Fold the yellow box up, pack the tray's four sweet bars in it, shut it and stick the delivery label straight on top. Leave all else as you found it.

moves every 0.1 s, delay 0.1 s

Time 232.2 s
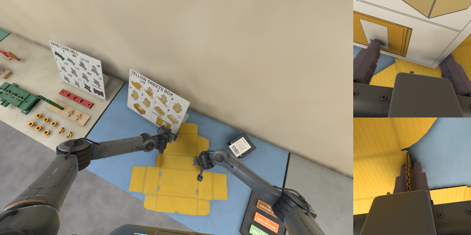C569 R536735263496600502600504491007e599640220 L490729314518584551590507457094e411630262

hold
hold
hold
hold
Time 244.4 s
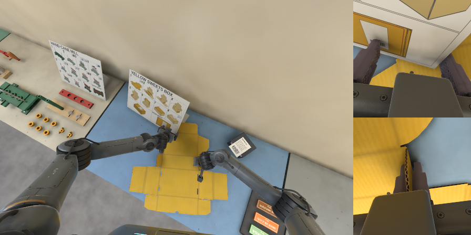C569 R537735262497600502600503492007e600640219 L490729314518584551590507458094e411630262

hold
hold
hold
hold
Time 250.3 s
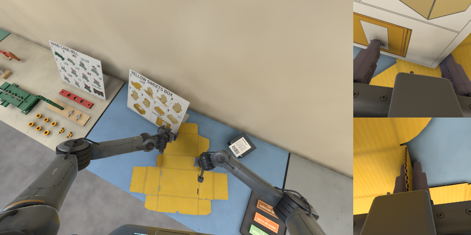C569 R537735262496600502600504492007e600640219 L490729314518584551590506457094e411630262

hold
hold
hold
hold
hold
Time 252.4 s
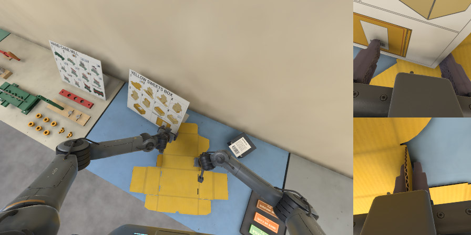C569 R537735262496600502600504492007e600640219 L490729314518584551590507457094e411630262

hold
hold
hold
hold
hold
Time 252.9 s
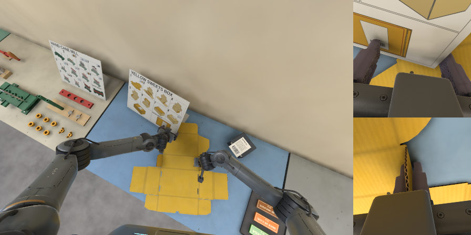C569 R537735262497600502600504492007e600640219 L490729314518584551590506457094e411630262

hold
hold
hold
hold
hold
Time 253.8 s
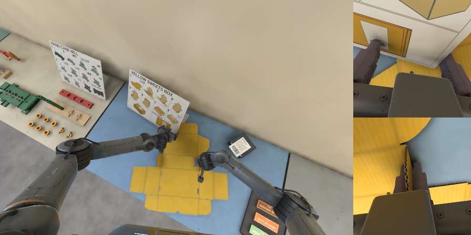C569 R537735262497600502600504493007e600640219 L490729314518584551590506457094e411629262

R513506484
hold
hold
hold
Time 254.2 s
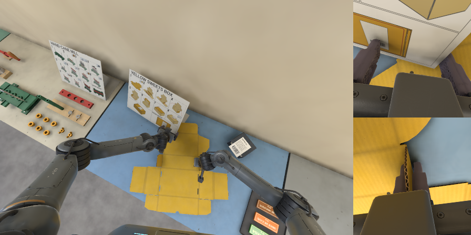C569 R537735262496600502600504492007e601640219 L490729314518584551590507457094e411630262

hold
R513507484
hold
hold
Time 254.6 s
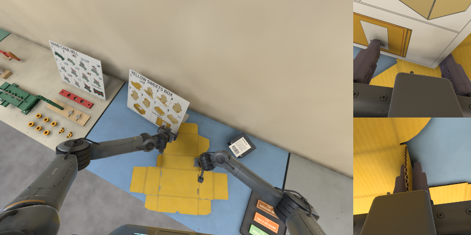C569 R537735262497600503600504492007e601640219 L490729314518584551590507457094e411630262

hold
hold
hold
hold
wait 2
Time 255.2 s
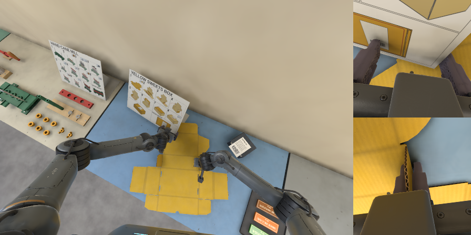C569 R537736262497600503600504493007e601640219 L490729314518584551590506457094e411630262

hold
hold
hold
hold
hold
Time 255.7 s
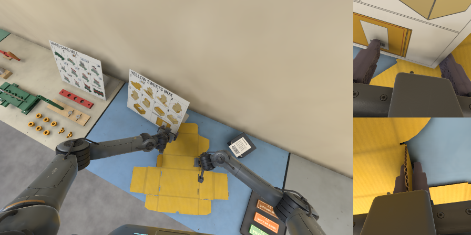C569 R537735262496600502600504492007e601640219 L490729314518584551590506457094e411629262

hold
hold
hold
hold
R513506484
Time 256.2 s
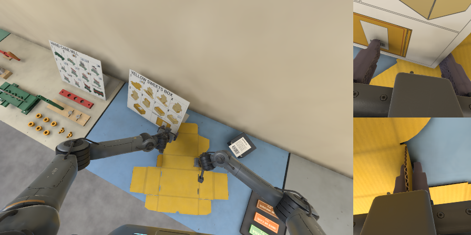C569 R537735262497600502600504493007e601640219 L490729314519584551590506457094e411629262

hold
hold
hold
hold
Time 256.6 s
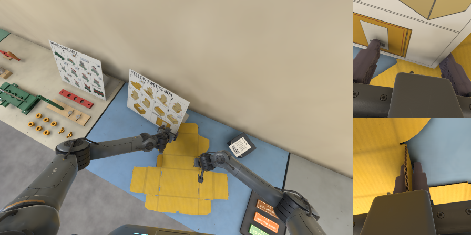C569 R537735262497600503600504493007e601640219 L490729314519584551590506457094e411629262

hold
hold
hold
hold
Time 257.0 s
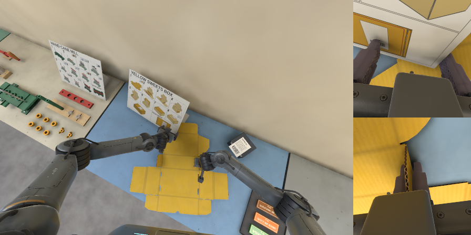C569 R537735262497600503600504493007e601640219 L490729314519584551590506457094e411630262

R513506483
hold
hold
L482508517
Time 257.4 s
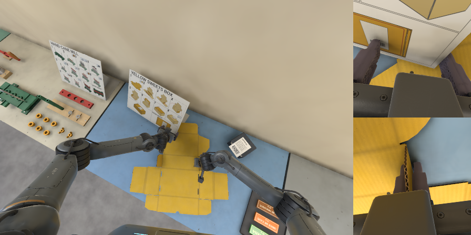C569 R537735262496600502600504492007e601640219 L490729314519584551590506457094e411629262

hold
hold
hold
hold
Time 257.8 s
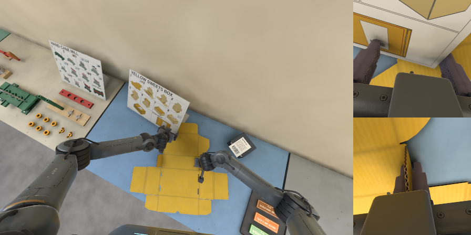C569 R537735262497600503600504493007e601640219 L490729314518584551590506457094e411630262

hold
hold
hold
hold
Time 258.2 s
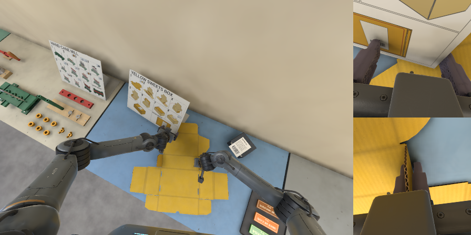C569 R538735262497600503600504493007e601640219 L490729314519584551590506457094e411630262

hold
hold
hold
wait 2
R513506484
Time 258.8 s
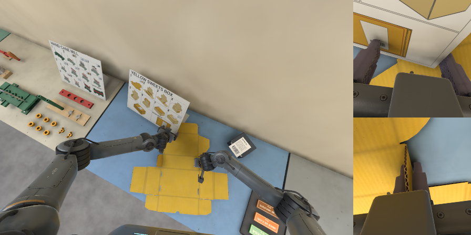C569 R538735262497600502600504493007e601640219 L490729314519584551590506457094e411629262

hold
hold
hold
hold
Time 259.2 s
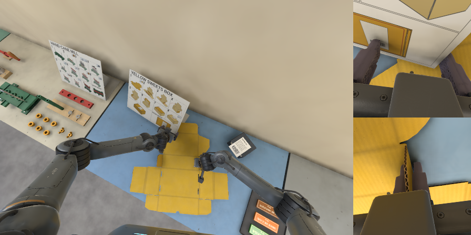C569 R538735262497600503600504493007e601640219 L490729314519584551590506457094e411629262

hold
hold
hold
hold
hold
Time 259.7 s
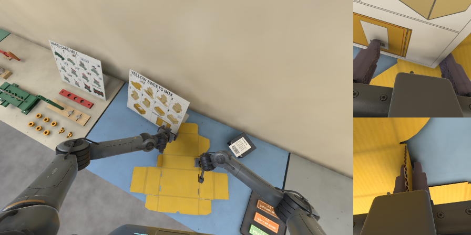C569 R538735262497600503600504493007e601640219 L490729314519584551590506457094e411629262

hold
hold
hold
hold
hold
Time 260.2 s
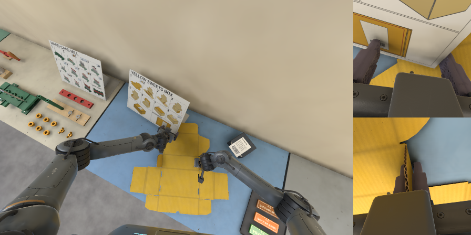C569 R538735262497600502600504493007e601640219 L490729314519584551590506457094e411629262

hold
R513506484
hold
hold
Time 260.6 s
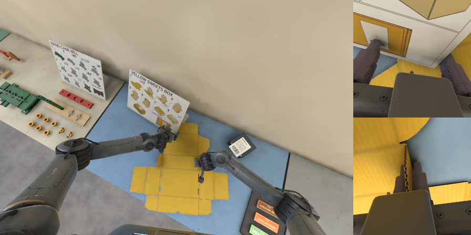C569 R538735262497600503600504493007e601639218 L490729314519584551590506457094e411629262

hold
hold
hold
hold
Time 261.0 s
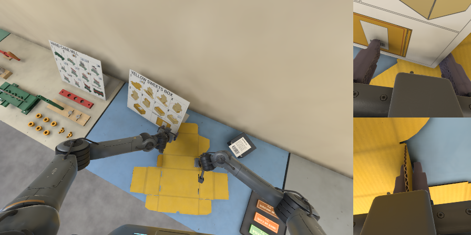C569 R538735262497600503600504493007e601639218 L490729314519584551590506457094e411629262

hold
hold
hold
hold
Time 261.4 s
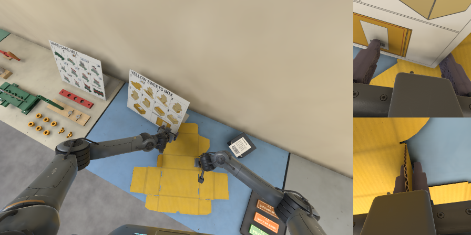C569 R538735262497600503600504493007e601639218 L490729314519584551590506457094e411629262

hold
R513506483
hold
hold
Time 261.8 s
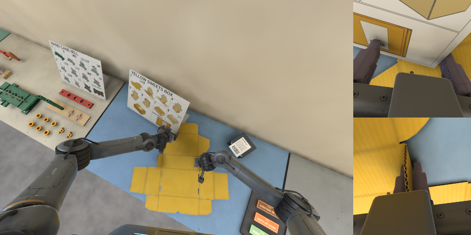C569 R538735261497600503600504493007e601639218 L490729314519584551590506457094e411629262

hold
hold
hold
hold
hold
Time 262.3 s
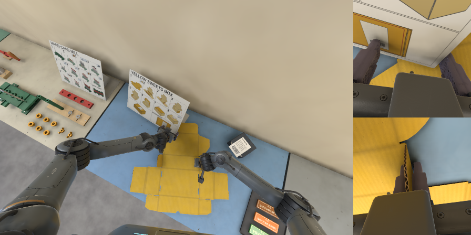C569 R538736261497600503600504493007e601639218 L490729314519584551590506457094e411629262

hold
hold
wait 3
R513506484498499495500
hold
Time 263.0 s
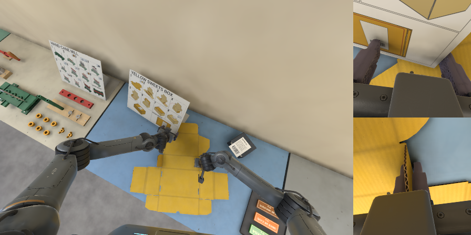C569 R538735261497600502600504493007e601640218 L490729314519584551590506457094e411629262

hold
hold
R513507483
hold
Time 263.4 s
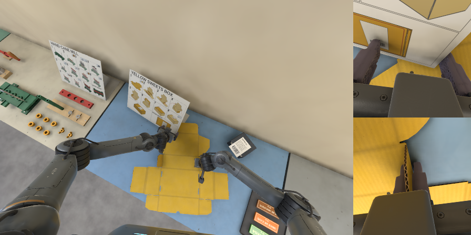C569 R538735261497600503600504493007e601639218 L490729314519584551590506457094e411629262

hold
R513506483497500495500
hold
hold
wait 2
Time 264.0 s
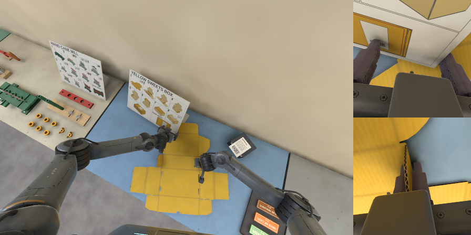C569 R538735261497600503600504493007e601639218 L491729314519584550590505456094e410629262

hold
hold
hold
hold
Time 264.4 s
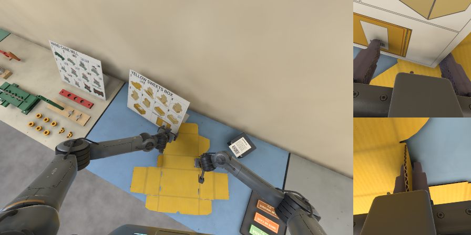C569 R538735261497600503600504493007e601639218 L491729314519584551590506456094e411629262

hold
hold
hold
hold
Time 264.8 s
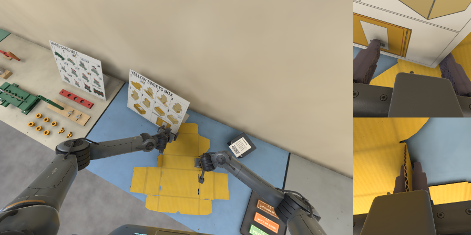C569 R538735261496600502600504493007e601639218 L491729314518584551590507457094e411629262

L481508517
hold
hold
hold
hold
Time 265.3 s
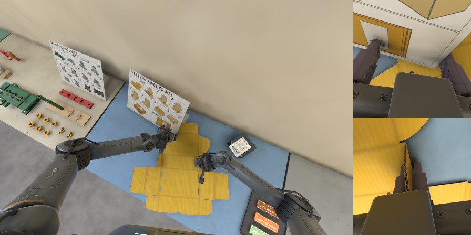C569 R538735261496600502600504493007e601639218 L490729314519584551590506457094e411629262

R514507484
hold
hold
hold
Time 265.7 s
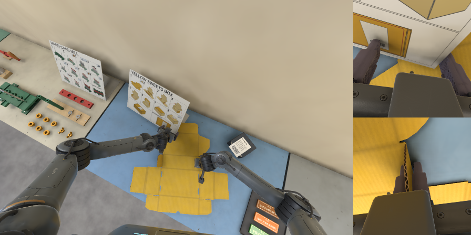C569 R538736261496600503600504493007e602639218 L490729314519584551590506457094e411629262

hold
hold
hold
hold
hold
hold
hold
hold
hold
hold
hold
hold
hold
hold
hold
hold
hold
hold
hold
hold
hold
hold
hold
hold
R514506483
hold
hold
hold
hold
hold
hold
hold
hold
hold
hold
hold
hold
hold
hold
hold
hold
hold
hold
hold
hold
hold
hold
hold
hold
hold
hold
R514507482
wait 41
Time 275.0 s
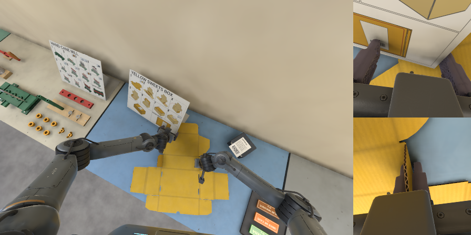C569 R538735261496600503600504493007e602639218 L490729314519584551590506457094e411629262

hold
hold
hold
hold
hold
hold
hold
hold
hold
hold
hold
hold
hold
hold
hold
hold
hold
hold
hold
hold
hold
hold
L482508516
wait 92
L484509516
hold
hold
hold
hold
hold
hold
hold
hold
hold
hold
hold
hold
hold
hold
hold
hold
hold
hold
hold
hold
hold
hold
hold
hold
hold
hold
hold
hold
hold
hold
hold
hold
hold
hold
L484508516
hold
hold
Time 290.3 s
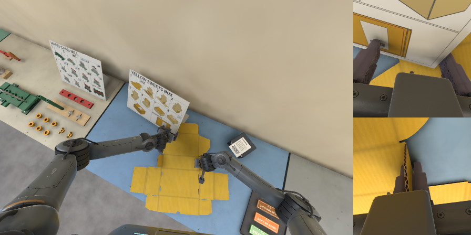C569 R538735261496600502600504493007e602639218 L490729314519584551590506456094e410629262

hold
hold
hold
hold
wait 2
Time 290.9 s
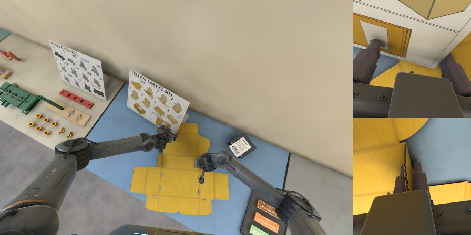C569 R538735261496600503600504493007e602639218 L490729314519584551590507456094e410629262

hold
hold
hold
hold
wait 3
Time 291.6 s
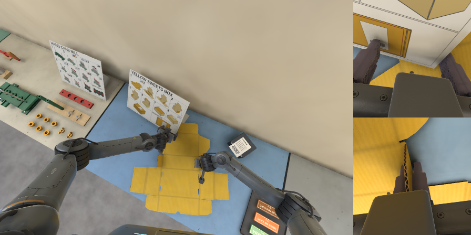C569 R538735261496600502600504493007e602639218 L490729314519584551590506456094e410629262

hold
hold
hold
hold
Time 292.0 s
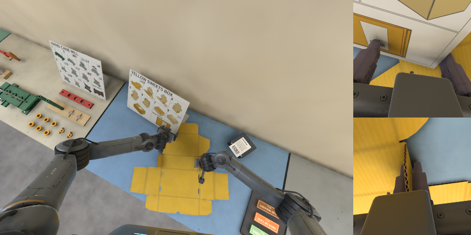C569 R538736261496600503600504493007e602639218 L490729314519584551590507456094e410629262

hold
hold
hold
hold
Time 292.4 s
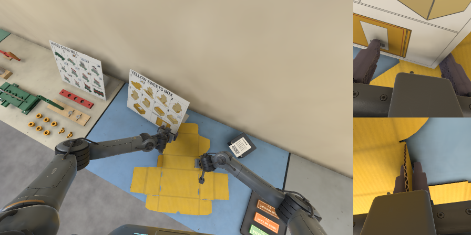C569 R538735261496600503600504493007e602639218 L490729314518584551590507456094e410629262

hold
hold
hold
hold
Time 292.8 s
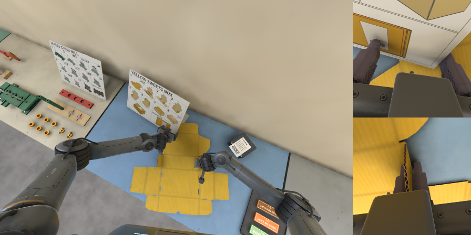C569 R538735261496600502600504493007e602639218 L490729314519584551590507456094e410629262

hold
R514507482
hold
hold
hold
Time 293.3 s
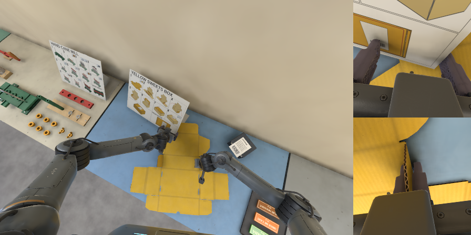C569 R538735261496600502600504493007e602639218 L490729314518584551590507457094e410629262

hold
hold
hold
hold
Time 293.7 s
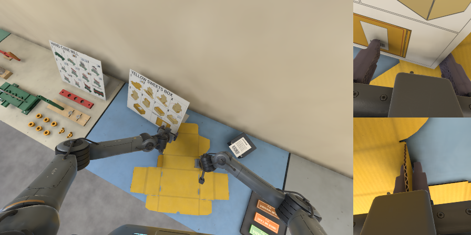C569 R538735261496600503600504493007e602639218 L490729314518584551590507457094e411629262

hold
hold
hold
hold
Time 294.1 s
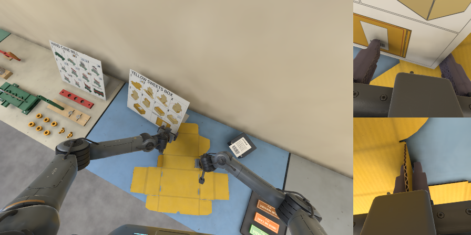C569 R538735261496600503600504493007e602639218 L490729314518584551590507457094e411629262

L485509515
hold
hold
hold
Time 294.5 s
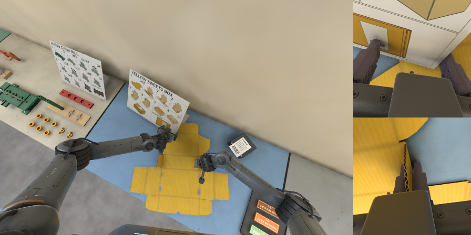C569 R537734261496600502600504492007e600638218 L489727315519584551590507456094e409628264

hold
hold
hold
hold
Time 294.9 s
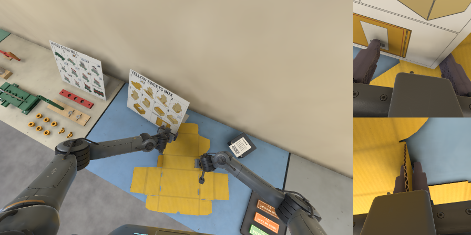C569 R538735261496600502600504493007e602639218 L490729314518584551590507457094e410629262

hold
hold
hold
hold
